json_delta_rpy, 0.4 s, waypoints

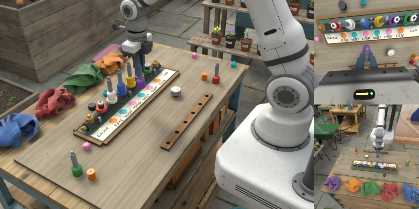R 547 54 184, -1 1 -100, 12 -99 -1, 15. Base. Camera -104 746 752, 51 -61 -61, -78 -62 -4

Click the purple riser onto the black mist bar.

{"arm": {"position": {"x": 87.0, "y": -87.7, "z": 0.8}, "rotation": {"roll": -0.2, "pitch": -0.3, "yaw": 0.0}, "grip": 0.00}}
